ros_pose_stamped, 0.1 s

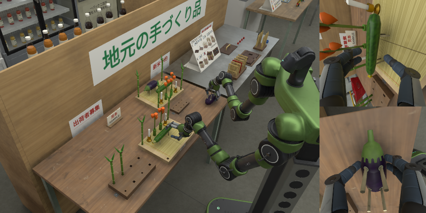R 294 -742 36, 0 0 -100, -88 47 0, 52, tips 0 -34 145, 12 33 147, -12 37 147. L 563 -213 117, 75 -34 -57, -50 26 -82, 51, tips 0 34 145, 12 -33 146, -12 -33 147. Base. Camera 466 1050 1372, 10 -76 -64, -99 -16 3
right_pose: {position: {x: 0.2935, y: -0.7419, z: 0.0364}, orientation: {x: -0.514, y: 0.858, z: 0.000, w: 0.000}}
right_gripper: {position: 0.0519}
right_thumb: {thumb_x: 0.0000, thumb_y: -0.0341, thumb_z: 0.1450}
right_index: {index_x: 0.0115, index_y: 0.0330, index_z: 0.1466}
right_middle: {middle_x: -0.0115, middle_y: 0.0367, middle_z: 0.1466}
left_pose: {position: {x: 0.5632, y: -0.2127, z: 0.1171}, orientation: {x: -0.467, y: 0.752, z: -0.388, w: 0.256}}
left_gripper: {position: 0.0507}
left_thumb: {thumb_x: 0.0000, thumb_y: 0.0345, thumb_z: 0.1454}
left_index: {index_x: 0.0115, index_y: -0.0333, index_z: 0.1463}
left_middle: {middle_x: -0.0115, middle_y: -0.0334, middle_z: 0.1468}
base: {forward: 0.0000, left: 0.0000, turn_left: 0.000}

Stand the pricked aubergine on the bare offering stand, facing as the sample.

right_pose: {position: {x: 0.2982, y: -0.7385, z: 0.0691}, orientation: {x: -0.521, y: 0.853, z: -0.005, w: 0.012}}
right_gripper: {position: 0.0350}
right_thumb: {thumb_x: 0.0000, thumb_y: -0.0161, thumb_z: 0.1410}
right_index: {index_x: 0.0115, index_y: 0.0181, index_z: 0.1436}
right_middle: {middle_x: -0.0115, middle_y: 0.0217, middle_z: 0.1436}
left_pose: {position: {x: 0.5611, y: -0.2130, z: 0.1182}, orientation: {x: -0.473, y: 0.749, z: -0.388, w: 0.253}}
left_gripper: {position: 0.0558}
left_thumb: {thumb_x: 0.0000, thumb_y: 0.0385, thumb_z: 0.1454}
left_index: {index_x: 0.0115, index_y: -0.0373, index_z: 0.1463}
left_middle: {middle_x: -0.0115, middle_y: -0.0374, middle_z: 0.1468}
base: {forward: 0.0000, left: 0.0001, turn_left: 0.000}
